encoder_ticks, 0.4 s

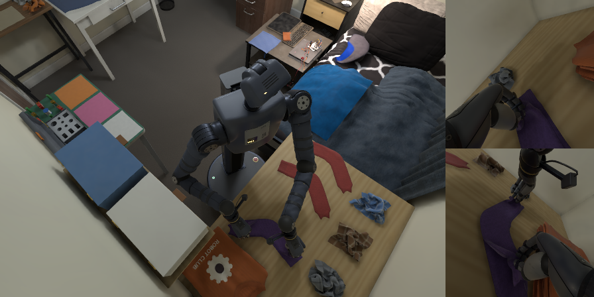R joints -3 32 -16 124 24 -71 12, 433 -203 24, 1 0 -100, 94 33 1, 0, tips 16 44 122, 20 60 126, 4 58 125, -13 53 122, -28 55 109. L joints 45 -2 -56 68 2 -79 62, 618 -39 22, 1 1 -100, -99 -15 -1, 0, tips 16 -46 122, 20 -59 126, 4 -54 124, -12 -50 122, -28 -52 110. Torso joints 720. Base. Camera 553 -333 1310, -41 15 -90, 41 91 -3
2011,2416,1870,3460,2321,1241,2182,0,16,44,122,20,60,126,4,58,125,-13,53,122,-28,55,109,2560,2026,1405,2824,2073,1155,2758,0,16,-46,122,20,-59,126,4,-54,124,-12,-50,122,-28,-52,110,720,0,0,2048

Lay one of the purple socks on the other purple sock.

1998,2418,1872,3421,2323,1289,2165,0,19,69,109,20,42,118,5,50,121,-13,53,122,-28,55,109,2588,2022,1341,2765,2109,1200,2808,0,19,-71,109,20,-40,118,5,-47,121,-12,-51,122,-28,-52,110,720,0,0,2048
